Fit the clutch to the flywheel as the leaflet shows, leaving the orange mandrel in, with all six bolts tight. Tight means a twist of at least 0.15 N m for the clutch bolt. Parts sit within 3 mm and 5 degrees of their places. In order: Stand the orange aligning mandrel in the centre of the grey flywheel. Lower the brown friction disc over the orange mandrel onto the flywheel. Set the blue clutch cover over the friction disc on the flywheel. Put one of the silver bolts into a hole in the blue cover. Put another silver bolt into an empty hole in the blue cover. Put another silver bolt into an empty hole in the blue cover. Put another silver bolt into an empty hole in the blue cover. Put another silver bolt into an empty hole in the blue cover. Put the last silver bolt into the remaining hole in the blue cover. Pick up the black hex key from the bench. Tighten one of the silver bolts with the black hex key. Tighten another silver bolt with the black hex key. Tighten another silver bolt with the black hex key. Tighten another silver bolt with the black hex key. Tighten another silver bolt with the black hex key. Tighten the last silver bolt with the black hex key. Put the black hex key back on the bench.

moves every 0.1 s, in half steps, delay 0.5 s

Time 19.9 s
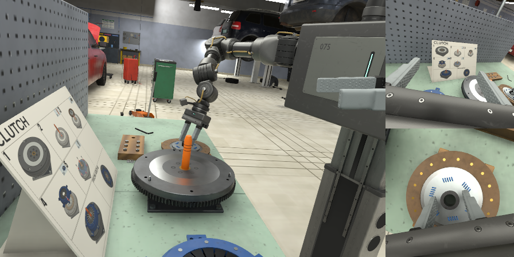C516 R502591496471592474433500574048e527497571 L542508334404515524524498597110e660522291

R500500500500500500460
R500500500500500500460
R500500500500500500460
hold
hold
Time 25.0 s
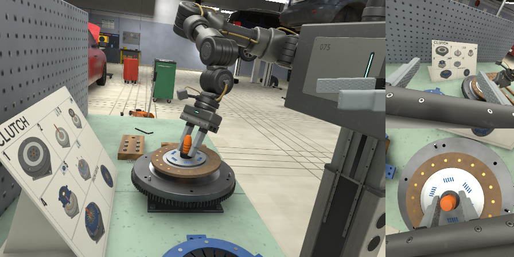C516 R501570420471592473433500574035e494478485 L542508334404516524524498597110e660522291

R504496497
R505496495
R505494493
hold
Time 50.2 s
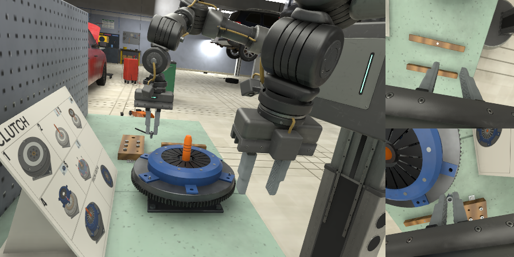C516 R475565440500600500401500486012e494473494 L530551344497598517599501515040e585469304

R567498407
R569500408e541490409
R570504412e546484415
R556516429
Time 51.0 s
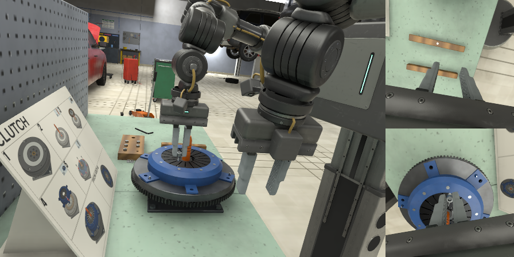C516 R499564400500600500401500487012e503474457 L530551343497598517599501515040e585469304

R500512500
hold
hold
hold
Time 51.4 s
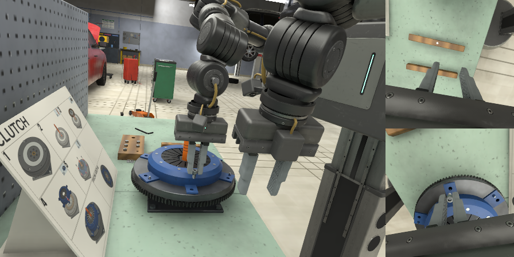C516 R508570390500600500401500487012e509477447 L530551343497598518599501515040e585469304

hold
hold
hold
R500500500
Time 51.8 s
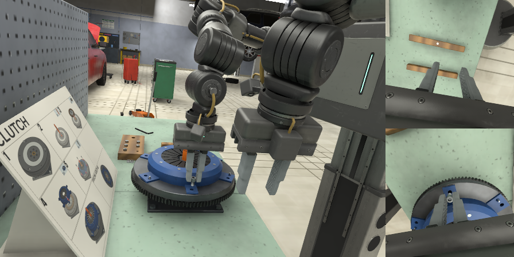C516 R507573390500600500401500487012e508479446 L530551343497598517599501515040e585469304

hold
R498500500
hold
hold
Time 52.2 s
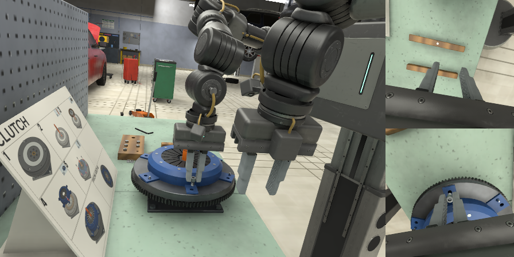C516 R507573390500600500401500487012e508479446 L530551343497598517599501515040e585469304

R502506502
R502510502
R502514502
R500512500
R500512500
R500510500
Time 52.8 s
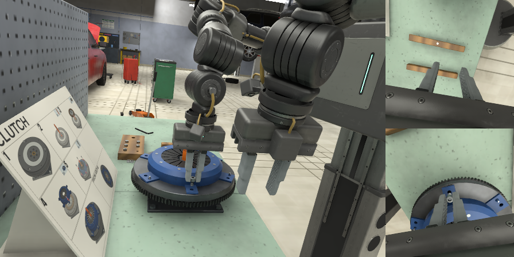C516 R507573390500600500401500487012e508479446 L530551343497598517599501515040e585469304

R502510500
R502508502
R500506502
hold
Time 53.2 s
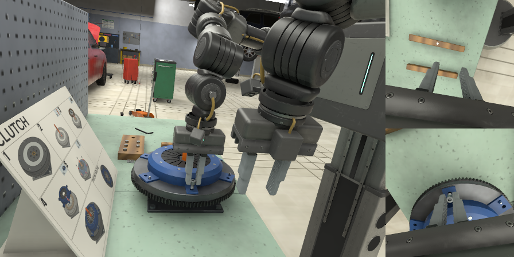C516 R507576390500600500401500487012e508481446 L530551343497598517599501515040e585469304

hold
R500500502500500500510
R500500502500500500508
hold
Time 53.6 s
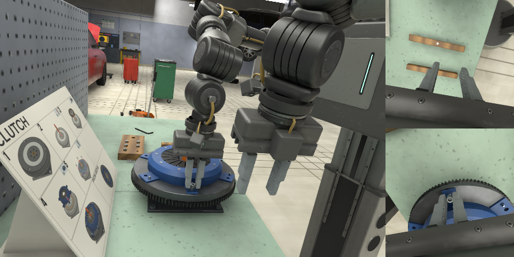C516 R507578390500600500401500487012e508483446 L530551343497598517599501515040e585469304

hold
R500488500
R500468500
R490452514
R473448539
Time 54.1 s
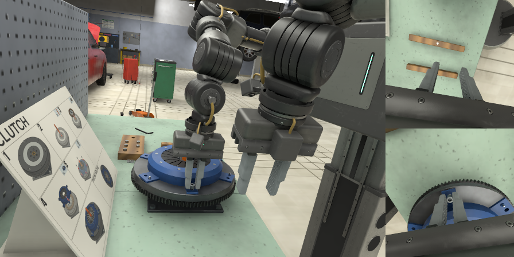C516 R507578390500600500401500487017e508483446 L530551343497598517599501515040e585469304

R453462565
R438484584
R431504594
R431510594
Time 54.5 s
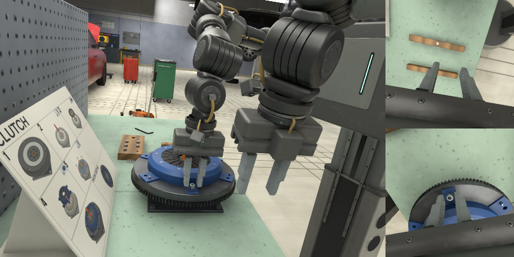C516 R507575390500600500401500487020e508481446 L530551343497598517599501515040e585469304

R433510593
R433510593
R434508595
R432510596e486496572
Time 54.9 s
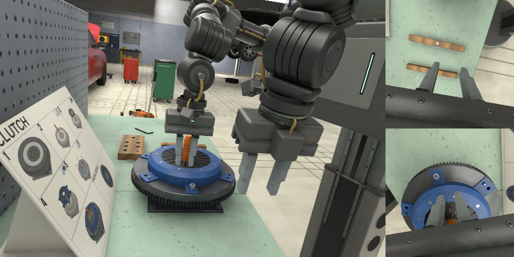C516 R499568401500600500401500487020e503475458 L530551343497598517599501515040e585469304

R431508594500498500500
R433508591
R433508593
R431510594
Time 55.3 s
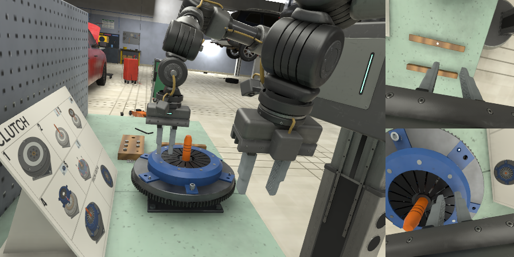C516 R485570420500600499401500487020e497475475 L530551343497598517599501515040e585469304

R433510593e496518558
R433510593e497522551
R435514589e498526545
R439522582e497532531
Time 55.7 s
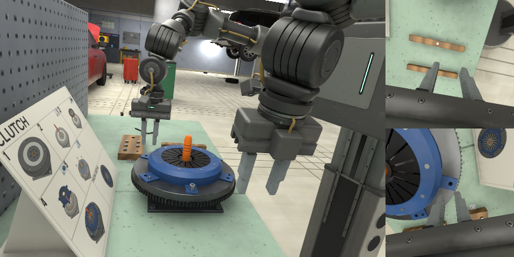C516 R472572439500600499401500486020e494475490 L530551344497598517599501515040e585469304

R455540565e496544523
R471556542e496546509
R485566521
R495564507
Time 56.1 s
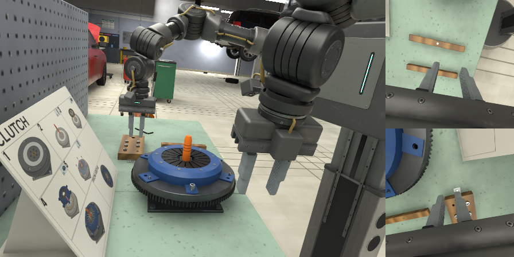C516 R458574457500600499401500486020e493478501 L530551343497598517599501515040e585469304

R498554500
R500542500
R502526500
hold
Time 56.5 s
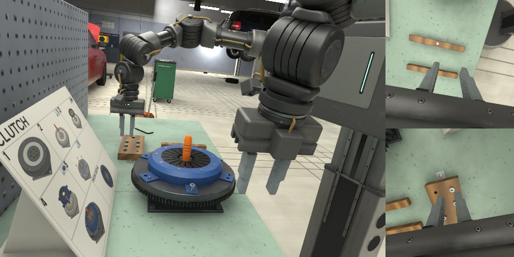C516 R448581471500600499401500486020e493486506 L530551344497598517599501515040e585468304

R500502498
hold
hold
hold
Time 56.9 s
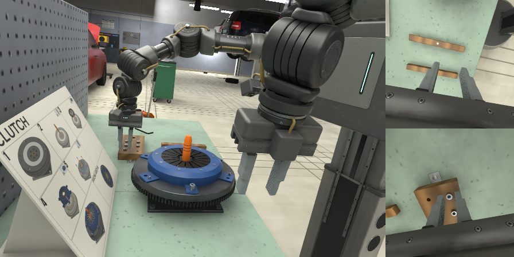C516 R448593472500600500401500486020e492493504 L530551343497598517599501515040e585468304

hold
R500500502500498500480
hold
hold
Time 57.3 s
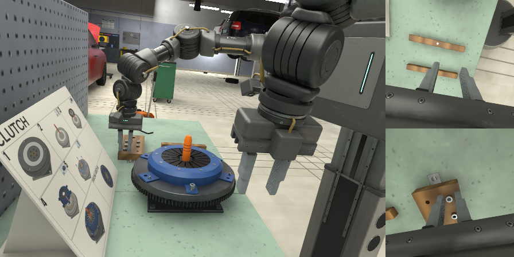C516 R448594472500600500401500486020e492494503 L530551343497598517599501515040e585468304

hold
hold
hold
R502488500
R502468500
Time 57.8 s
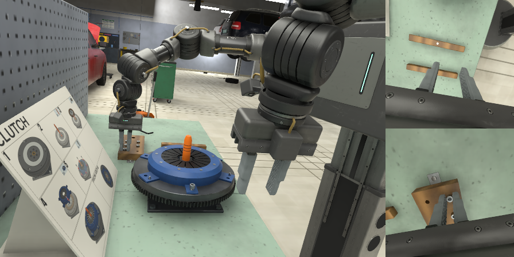C516 R448594472500600500401500485013e492494503 L530551343497598517599501515040e585468304

R502442500
R502418500
R509402494
R525396483
R552416470
R579450455
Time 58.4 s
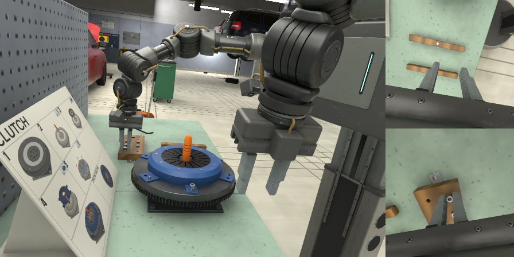C516 R448592472500600500401500485012e492493504 L530551343497598517599501515040e585468304

R598478444
R603490437
R604494437
R604496437e499490472
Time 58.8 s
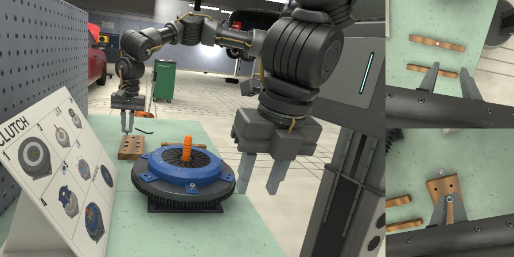C516 R450573470499600499401499485012e493481508 L530551344497598517599501515040e585468304

R604496437
R604494437
R603494437500498498500
R604494435e504474430
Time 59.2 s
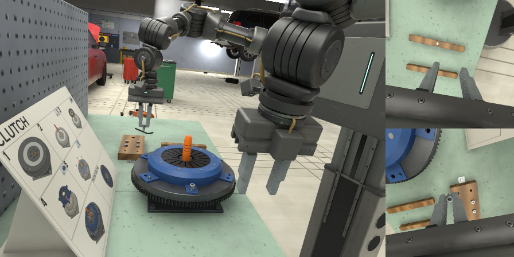C516 R468566460499600500401499485012e495475511 L530551344497598517599501515040e585468304

R602494433e509470415
R599494429e513478404
R594498422
R586498415
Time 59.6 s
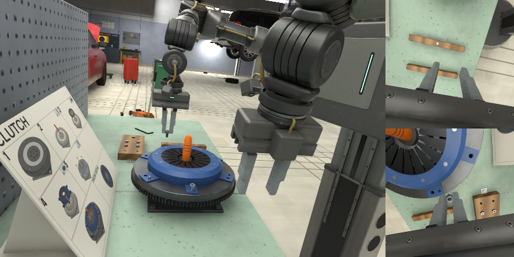C516 R488565447499600500401499485012e494474504 L530551343497598517599501515040e585469304

R582500412
R580502411
R566514425
R544534450
